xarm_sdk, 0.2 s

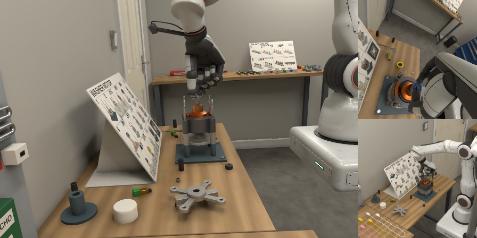R 480 -106 989, 5 14 -99, -38 -91 -14, 12, tips 24 42 155, 25 89 157, 9 64 93, -14 59 83, -31 58 75. Base. Camera 528 767 1165, 2 -96 -27, -100 0 -6
arm.set_servo_cartesian([479.8, -106.2, 989.3, -171.7, 0.5, -22.8])
arm.set_gripper_position(77)
arm.move_thumb(24.4, 42.4, 155.0)
arm.move_index(24.7, 88.6, 156.6)
arm.move_middle(8.9, 63.5, 92.6)
arm.move_ring(-14.2, 59.5, 82.8)
arm.move_little(-31.1, 58.5, 75.0)
base.move(0.0, 0.0, 0.0)

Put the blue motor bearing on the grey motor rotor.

arm.set_servo_cartesian([479.1, -105.7, 981.7, -171.8, 0.3, -22.8])
arm.set_gripper_position(0)
arm.move_thumb(24.5, 45.4, 153.8)
arm.move_index(24.7, 85.7, 155.7)
arm.move_middle(8.9, 62.5, 93.6)
arm.move_ring(-14.6, 59.8, 83.0)
arm.move_little(-30.0, 57.8, 75.7)
